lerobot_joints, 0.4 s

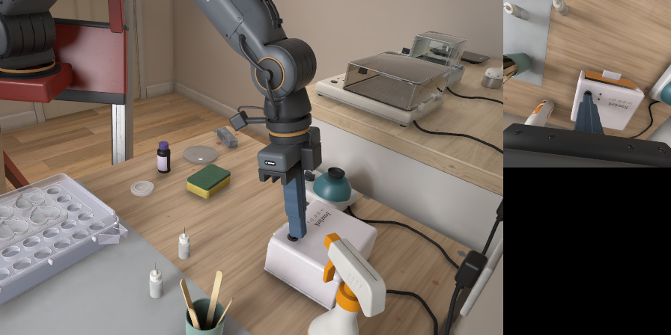R joints -56 43 83 0 40 0, 483 621 105, 14 21 -97, -83 56 0, 0. Torso joints 573. Camera 981 483 523, -85 8 -52, 4 99 10
{"j1.pos": -55.7, "j2.pos": 43.1, "j3.pos": 82.6, "j4.pos": 0.2, "j5.pos": 39.5, "j6.pos": -0.3, "grip.pos": 0, "t1.pos": 573.3}

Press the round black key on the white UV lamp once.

{"j1.pos": -55.7, "j2.pos": 43.9, "j3.pos": 82.8, "j4.pos": 0.2, "j5.pos": 38.5, "j6.pos": -0.2, "grip.pos": 0, "t1.pos": 573.4}
